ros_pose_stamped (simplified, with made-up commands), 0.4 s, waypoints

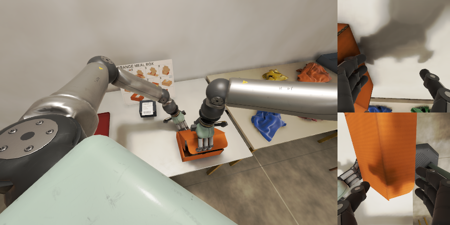R 422 57 221, -1 0 -100, -74 -68 1, 86, tips 0 -55 145, 23 49 147, 0 49 147, -23 49 147. L 568 199 44, 29 -32 -90, 75 67 0, 100, tips 0 60 145, 23 -58 146, 0 -58 147, -23 -58 147. Base. Head 32 53. Camera 120 41 782, 51 32 -80, 52 -85 0
right_pose: {position: {x: 0.4221, y: 0.0571, z: 0.2212}, orientation: {x: 0.915, y: -0.403, z: -0.006, w: 0.004}}
right_gripper: {position: 0.0863}
right_thumb: {thumb_x: 0.0000, thumb_y: -0.0554, thumb_z: 0.1453}
right_index: {index_x: 0.0230, index_y: 0.0487, index_z: 0.1466}
right_middle: {middle_x: 0.0000, middle_y: 0.0486, middle_z: 0.1466}
right_ring: {ring_x: -0.0230, ring_y: 0.0487, ring_z: 0.1466}
left_pose: {position: {x: 0.5678, y: 0.1989, z: 0.0436}, orientation: {x: 0.399, y: 0.891, z: -0.087, w: 0.200}}
left_gripper: {position: 0.0999}
left_thumb: {thumb_x: 0.0000, thumb_y: 0.0595, thumb_z: 0.1454}
left_index: {index_x: 0.0230, index_y: -0.0583, index_z: 0.1465}
left_middle: {middle_x: 0.0000, middle_y: -0.0580, middle_z: 0.1466}
left_ring: {ring_x: -0.0230, ring_y: -0.0577, ring_z: 0.1465}
base: {forward: 0.0000, left: 0.0000, turn_left: 0.000}
head: {pan: 0.551, tilt: 0.919}

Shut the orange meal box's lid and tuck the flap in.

right_pose: {position: {x: 0.4284, y: 0.0634, z: 0.1710}, orientation: {x: 0.914, y: -0.402, z: 0.018, w: -0.046}}
right_gripper: {position: 0.0816}
right_thumb: {thumb_x: 0.0000, thumb_y: -0.0513, thumb_z: 0.1453}
right_index: {index_x: 0.0230, index_y: 0.0472, index_z: 0.1464}
right_middle: {middle_x: 0.0000, middle_y: 0.0479, middle_z: 0.1468}
right_ring: {ring_x: -0.0230, ring_y: 0.0472, ring_z: 0.1466}
left_pose: {position: {x: 0.5678, y: 0.1986, z: 0.0435}, orientation: {x: 0.399, y: 0.890, z: -0.087, w: 0.201}}
left_gripper: {position: 0.1002}
left_index: {index_x: 0.0230, index_y: -0.0582, index_z: 0.1465}
left_middle: {middle_x: 0.0000, middle_y: -0.0583, middle_z: 0.1465}
left_ring: {ring_x: -0.0230, ring_y: -0.0579, ring_z: 0.1463}
